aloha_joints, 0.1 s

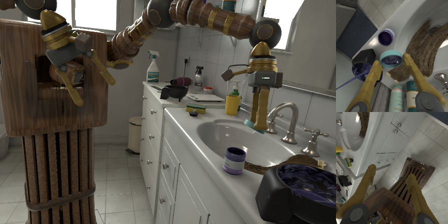R joints 117 28 79 111 119 53 -104, 391 31 178, 0 53 -85, 0 -85 -53, 76. L joints 122 -1 -35 54 40 -68 13, 631 365 135, 18 -6 -98, -68 71 -17, 53. Torso joints 332. Camera 922 -125 285, -78 56 -27, 56 82 9
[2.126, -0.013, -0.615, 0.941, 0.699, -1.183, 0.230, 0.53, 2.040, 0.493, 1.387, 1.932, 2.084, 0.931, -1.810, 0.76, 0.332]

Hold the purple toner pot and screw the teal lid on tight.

[2.249, -0.009, -0.559, 1.115, 0.765, -1.359, 0.348, 0.46, 1.907, 0.587, 1.430, 1.974, 2.052, 0.722, -1.884, 0.76, 0.332]
